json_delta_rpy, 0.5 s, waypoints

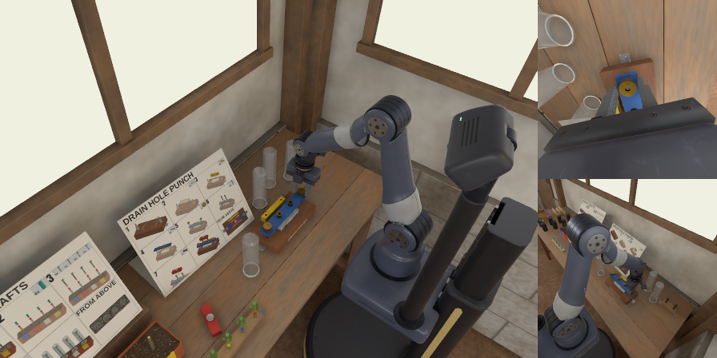R 455 -27 102, 0 0 -100, -100 -9 0, 37. Base. Camera -73 888 1267, 41 -55 -73, -79 -61 2

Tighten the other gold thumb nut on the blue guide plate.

{"arm": {"position": {"x": 0.0, "y": -0.2, "z": 0.0}, "rotation": {"roll": 0.0, "pitch": 0.0, "yaw": 0.7}, "grip": 0.20}}
